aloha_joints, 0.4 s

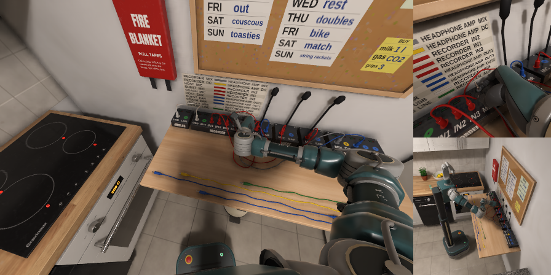R joints 53 53 -83 106 -9 -72 160, 630 -219 1009, 77 27 -58, 41 -90 13, 1, tips 16 36 124, 16 58 126, 6 45 63, -10 43 56, -22 42 51. Torso joints 821. Base. Head -7 52. Camera 128 -13 1536, 62 -7 -78, -12 -99 0
[0.926, 0.916, -1.447, 1.846, -0.156, -1.258, 2.798, 0.01, 0.016, 0.036, 0.124, 0.016, 0.058, 0.126, 0.006, 0.045, 0.063, -0.010, 0.043, 0.056, -0.022, 0.042, 0.051, 0.821, 0.000, 0.000, 0.000, -0.121, 0.900]

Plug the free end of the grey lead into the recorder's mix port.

[0.851, 0.896, -1.385, 1.810, -0.199, -1.232, 2.787, 0.00, 0.018, 0.062, 0.112, 0.021, 0.030, 0.112, 0.006, 0.045, 0.063, -0.010, 0.043, 0.055, -0.022, 0.042, 0.051, 0.821, 0.000, 0.000, 0.000, -0.120, 0.900]
